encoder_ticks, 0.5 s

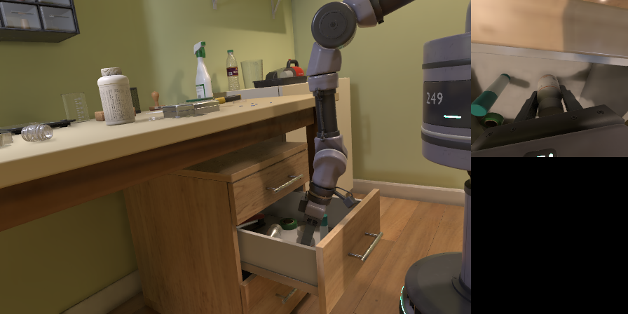R joints 26 101 81 6 -24 6, 418 -191 48, 28 -14 -95, 44 90 0, 50. Torso joints 27. Camera 646 620 504, -7 -97 -21, -99 10 -11
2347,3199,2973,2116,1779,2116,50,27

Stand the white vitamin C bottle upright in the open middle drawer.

2347,3201,2970,2114,1780,2116,76,27
